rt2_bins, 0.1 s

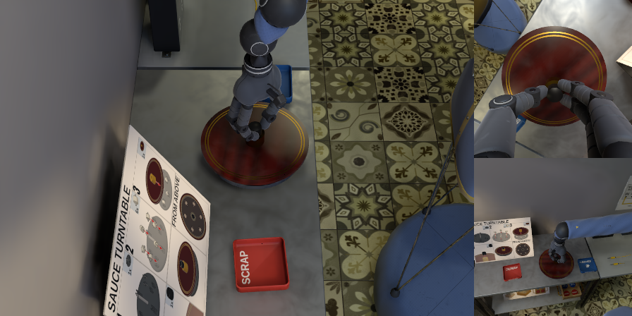R 644 124 99, 0 0 -100, 76 65 0, 19, tips 0 -21 176, 15 18 177, -15 23 178. Base. Camera 555 1321 1422, 7 -64 -77, -99 -10 -1

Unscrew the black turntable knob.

0 128 128 128 128 128 143 249 128 128 128 128 128 128 128 128 128 128 128 128
